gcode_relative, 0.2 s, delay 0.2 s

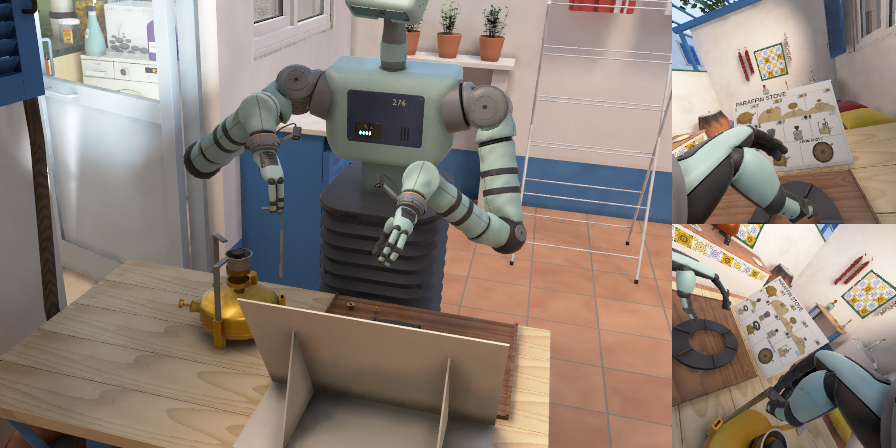R 473 -137 279, -3 5 -100, 89 46 0, 8, tips 13 27 104, 17 48 105, 3 48 105. L 464 82 201, 40 -44 -81, -89 -41 -21, 62, tips 12 -2 105, 18 -76 106, 3 -77 106. Base. Camera 1697 330 805, -89 -25 -39, -28 96 3

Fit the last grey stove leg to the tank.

T1 G91 G1 X0.0 Y0.0 Z0.0 A0.0 B0.0 C0.0 S0.0
T2 G91 G1 X-0.3 Y5.7 Z-8.1 A2.5 B3.9 C-5.7 S61.5
